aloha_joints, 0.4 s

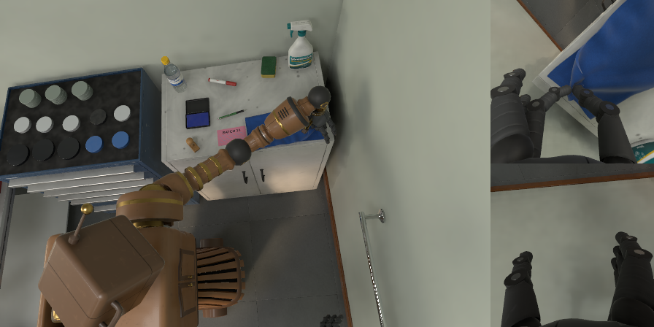R joints 23 0 113 0 -107 -90, 609 -235 24, 47 0 -88, 0 100 0, 126, tips 0 -75 145, 23 74 147, 0 74 147, -23 74 147. L joints 56 33 52 -160 111 115, 649 551 52, 2 -2 -100, -71 70 -3, 0, tips 0 9 146, 23 -78 145, 0 -8 146, -23 -78 145. Torso joints 717. Camera 468 14 1275, -9 32 -94, 99 -8 -12
[0.980, 0.568, 0.915, -2.787, 1.933, 2.008, 0.00, 0.000, 0.009, 0.146, 0.023, -0.078, 0.145, 0.000, -0.008, 0.146, -0.023, -0.078, 0.145, 0.393, -0.004, 1.968, -0.001, -1.873, -1.574, 1.00, 0.000, -0.075, 0.145, 0.023, 0.074, 0.147, 0.000, 0.074, 0.147, -0.023, 0.074, 0.147, 0.717]

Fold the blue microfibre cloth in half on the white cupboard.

[0.998, 0.551, 0.869, -2.801, 1.903, 2.026, 0.00, 0.000, -0.024, 0.124, 0.023, -0.078, 0.145, 0.000, 0.033, 0.114, -0.023, -0.078, 0.145, 0.390, 0.000, 1.975, 0.000, -1.876, -1.569, 1.00, 0.000, -0.075, 0.145, 0.023, 0.074, 0.147, 0.000, 0.074, 0.147, -0.023, 0.074, 0.147, 0.717]
